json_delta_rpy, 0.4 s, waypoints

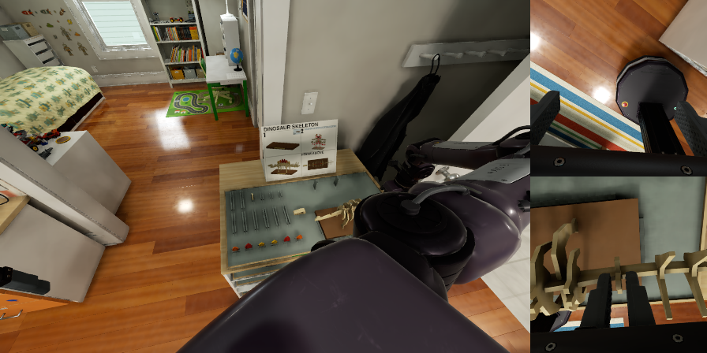R 107 -721 955, 0 0 -100, -50 -87 -1, 13. L 420 275 1220, 0 0 -100, 0 -100 0, 110. Base. Head -40 48. Camera 114 -53 1589, 51 -43 -75, -64 -77 0

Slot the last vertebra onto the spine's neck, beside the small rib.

{"right": {"position": {"x": 1.2, "y": 1.2, "z": 19.2}, "grip": 0.18}, "left": {"position": {"x": 0.1, "y": -0.1, "z": 0.0}, "rotation": {"roll": 0.0, "pitch": -0.1, "yaw": 0.0}}, "base": {"forward": 0.0, "left": -0.1, "turn_left": 0.0}, "head": {"pan": 0.1, "tilt": 0.0}}
